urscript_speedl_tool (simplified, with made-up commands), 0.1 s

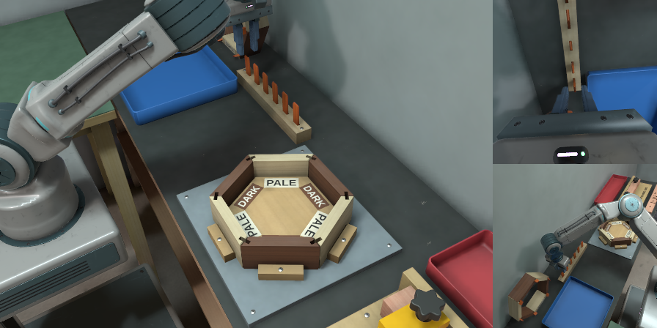R -35 559 997, -1 100 0, -89 -1 -45, 24. Camera 654, -4 68 73, 100 7 0

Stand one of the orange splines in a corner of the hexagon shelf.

speedl(in_tool([-0.008, -0.001, 0.012, 0.00, 0.00, 0.00]), a=5)
rq_move(199)
